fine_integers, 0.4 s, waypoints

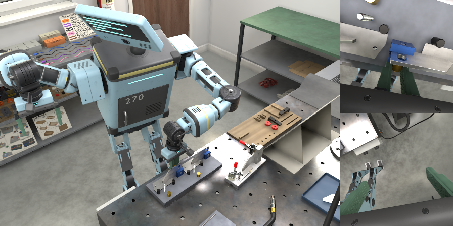R 337 -482 425, 0 0 -100, 0 -100 0, 110. L 399 -2 42, 0 0 -100, 20 -98 0, 16. Base. Camera 1329 -505 1125, -71 37 -59, 48 88 -2
33677,-48164,42539,-31407,-8,-4,11000,39861,-240,4209,31225,3209,-62,1636,0,0,0

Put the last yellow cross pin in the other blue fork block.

33662,-48169,42550,-31405,-6,-7,11000,40312,-198,4200,31228,3215,-33,35,-4,-5,0
